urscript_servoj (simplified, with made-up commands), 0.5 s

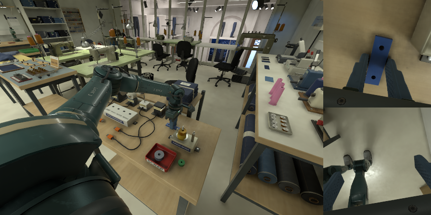R joints -26 120 24 118 -68 74 -142, 378 -332 181, 0 0 -100, 0 -100 0, 110. L joints 93 50 -116 76 -82 69 124, 525 358 15, -1 1 -100, -98 -18 1, 27. Torso joints 435. Base. Head 42 35. Camera 95 59 500, 61 55 -57, 67 -74 0
right: servoj([-0.4559, 2.0897, 0.4209, 2.0570, -1.1924, 1.2852, -2.4857])
right: rq_move(0)
left: servoj([1.6264, 0.8643, -2.0230, 1.3244, -1.4299, 1.1999, 2.1723])
left: rq_move(191)
set_torso([0.435])
set_base([0.000, 0.000, 0.0000])
set_head([0.7326, 0.6112])

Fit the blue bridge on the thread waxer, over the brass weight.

right: servoj([-0.4551, 2.0889, 0.4204, 2.0576, -1.1928, 1.2855, -2.4856])
left: servoj([1.6472, 0.8737, -2.0184, 1.3403, -1.4286, 1.2209, 2.1776])
left: rq_move(254)
